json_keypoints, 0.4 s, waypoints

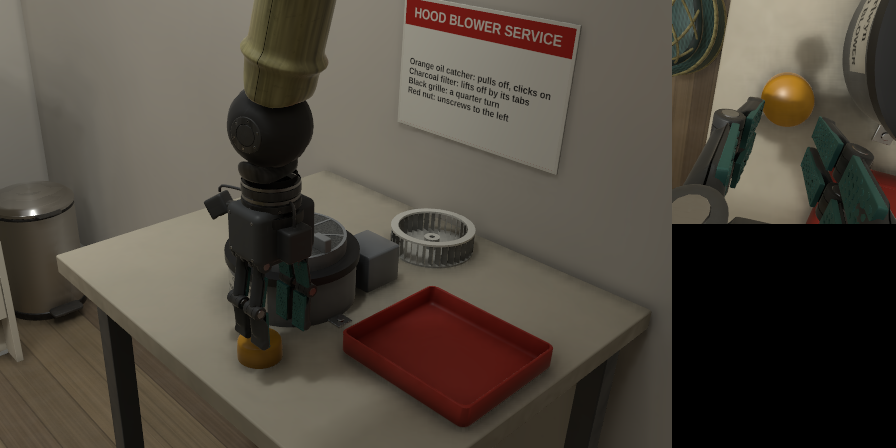R 574 -247 63, 0 0 -100, 97 -26 0, 47. Camera 3 -684 532, 76 47 -44, 54 -84 2
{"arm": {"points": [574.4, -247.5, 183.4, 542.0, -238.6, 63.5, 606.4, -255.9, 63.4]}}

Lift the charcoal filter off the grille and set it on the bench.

{"arm": {"points": [675.1, -233.8, 270.4, 647.9, -226.6, 150.4, 702.4, -241.2, 150.5]}}
